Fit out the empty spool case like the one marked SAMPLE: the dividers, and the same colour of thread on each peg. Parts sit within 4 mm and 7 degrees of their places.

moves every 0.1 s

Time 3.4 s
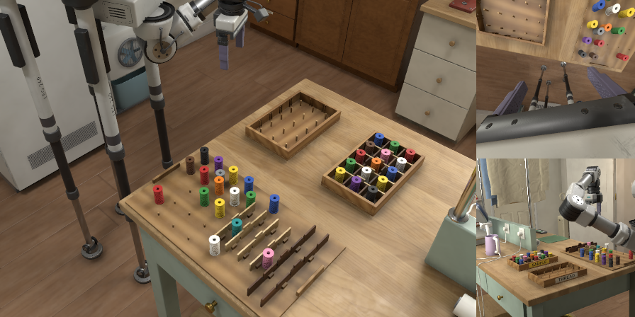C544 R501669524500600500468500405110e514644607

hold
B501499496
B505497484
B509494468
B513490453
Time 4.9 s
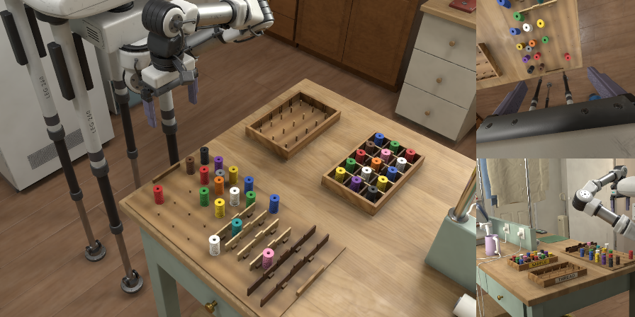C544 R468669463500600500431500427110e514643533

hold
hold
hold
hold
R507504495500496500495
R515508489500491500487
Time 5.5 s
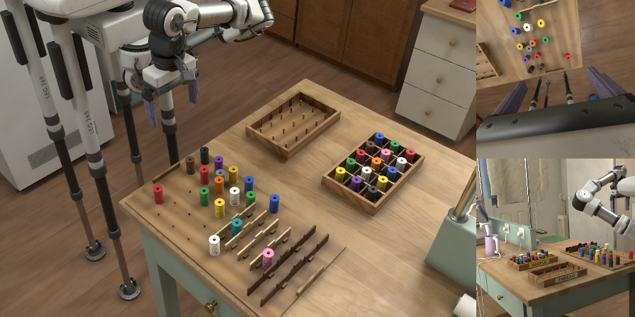C544 R469670463500600500433500426110e514644534

R524513483500486500500
R528516479500483500479
R530517477500481500500
R530517477500481500492
R530517477499482499500
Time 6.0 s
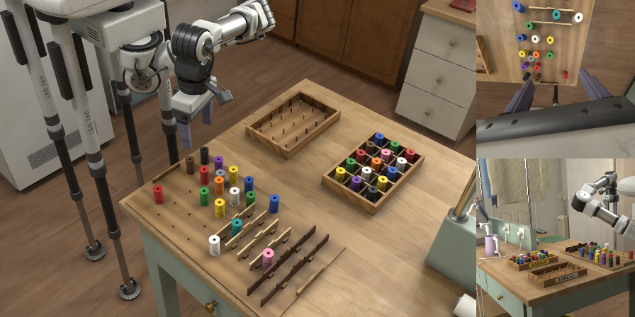C544 R483678452500600500459500409081e515645532

R531516477499482499492
R530516477499482500500e503508489
R530517478500482500492
R530517478500482499500
R530516477499481499491
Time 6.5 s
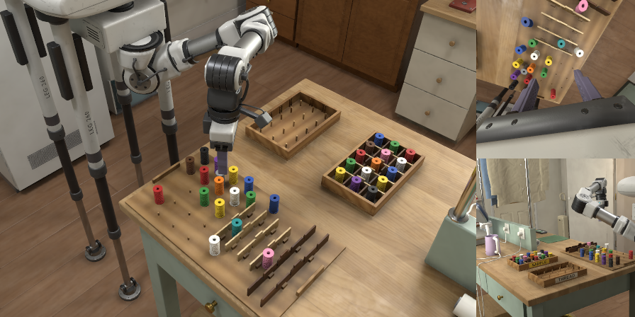C544 R499687440500600501491500400065e516649526

R530516477499481500500
R531516477500482500492
R530517477500482499500
R530517477499482499492
R530516478499482500500
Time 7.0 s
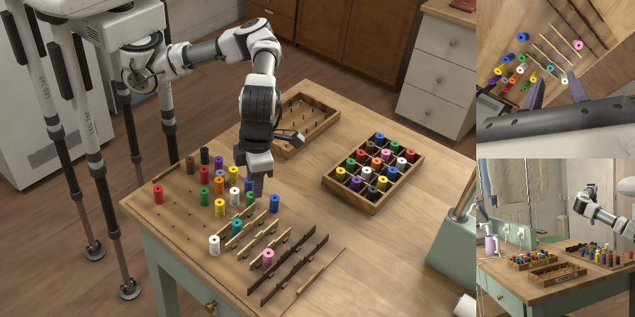C544 R515696428500600500525500403040e516653516

R530516478499481500492
R530516477500481499500
R530516477500482499492
R530516477499482499500
R530517478499482499493
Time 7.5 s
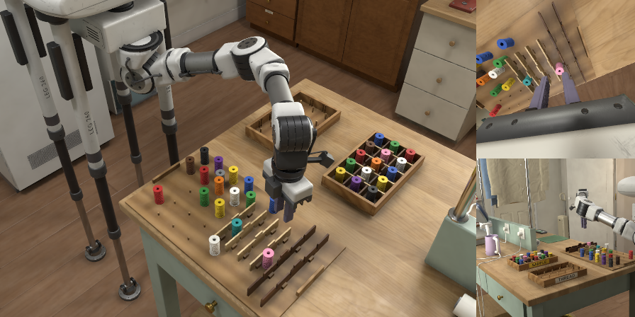C544 R531705416500600500556500417024e514659503

R529521478500483500500
R525525480500484500500
R517526486499489499500
R508522494499495499500
R503513498
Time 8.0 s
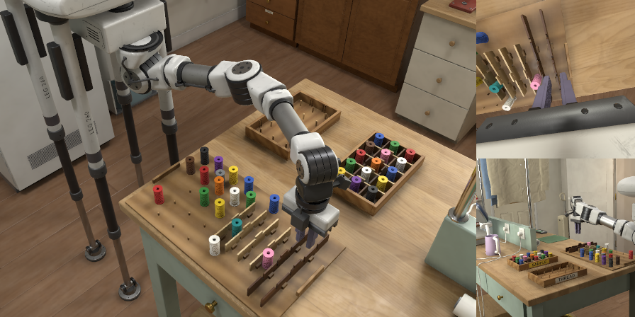C544 R542717407500600500574500433017e510668491

hold
hold
R499500500
hold
R499501500
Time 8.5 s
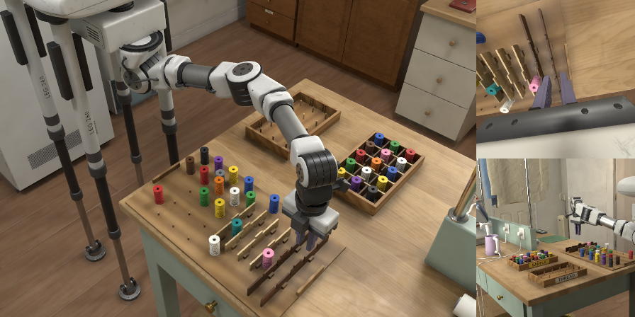C544 R542718407500600500574500433017e511668491

R498509499
R495518498500501501500
R494523498
R494521498501501501500
R496512498
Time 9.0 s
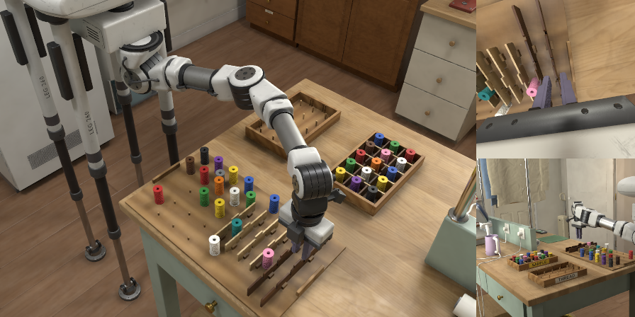C544 R540726406499600500573501432017e512672492

R498504499
hold
hold
R500500500
hold
R500504500
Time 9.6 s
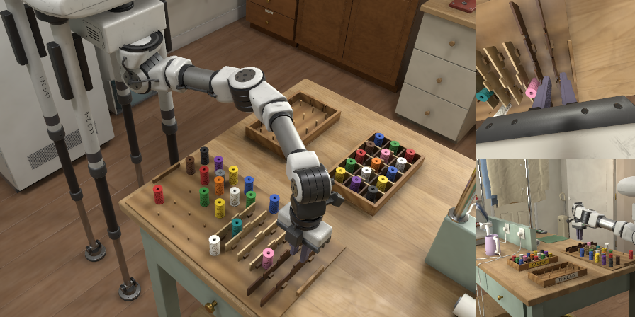C544 R539728406499600501573501432017e512673491

R500511501
R500517501
R501520501
R500521500
R500520500
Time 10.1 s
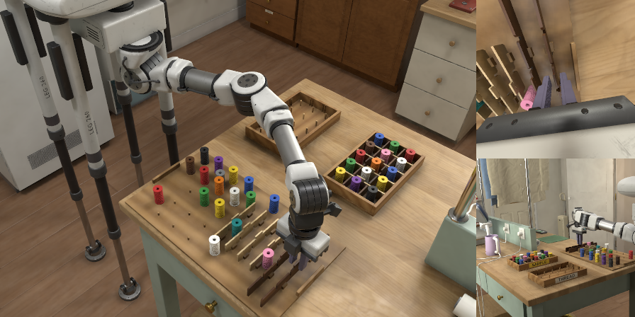C544 R539737406499600501573501432017e513677492

R500514500
hold
hold
hold
R500500500499500500483
hold
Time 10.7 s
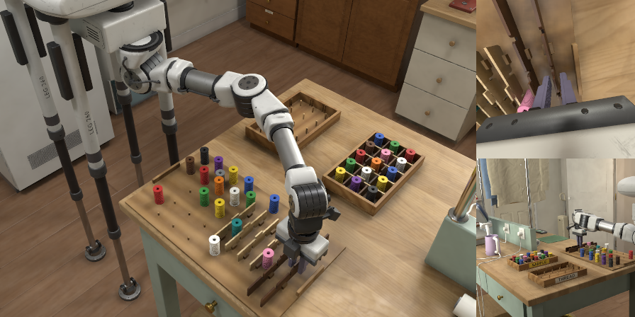C544 R539740406499600500573501432017e514678493

hold
hold
hold
hold
R500495500
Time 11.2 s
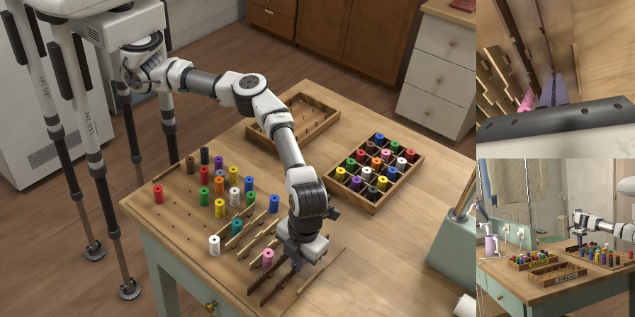C544 R539740407499600500573501432003e514678493

R500485500
R500472500
R500460500
R500455505
R501456516
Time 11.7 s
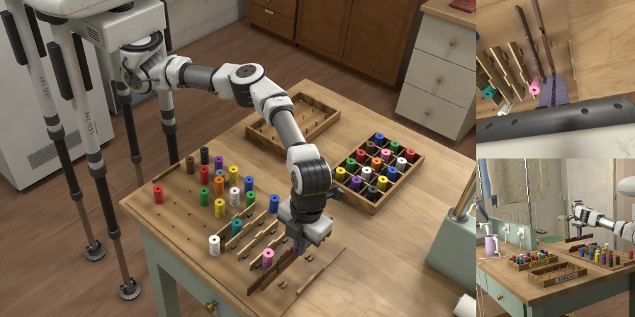C544 R540722408499600500573501431003e512671493

R503468531
R505483544500500501500
R506496552
R505501555
R505503555500500501500e511491557
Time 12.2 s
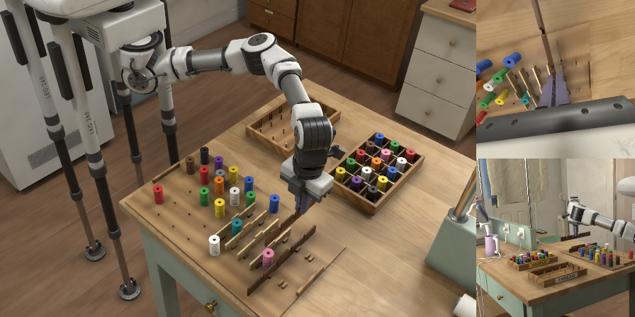C544 R542715433499600499573500431003e520663517

R505503555500500502500
R506503555500500502500
R506502555
R505501555500500501500
R505502555
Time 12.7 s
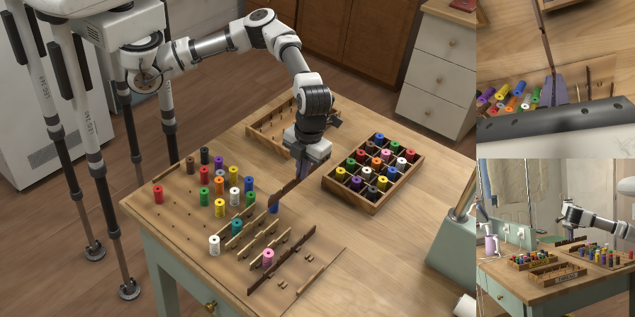C544 R545716462497600498573501431003e522660546

R505502555500499501500
R506502555499499502500
R506501555
R505501555
R505502554
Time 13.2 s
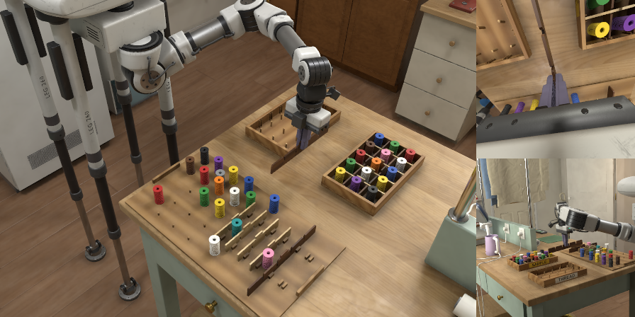C544 R548717491496600497573500432003e515661573

R506502554500500501500
R506502555
R505501555500500501500
R505501554500500501500
R505501554
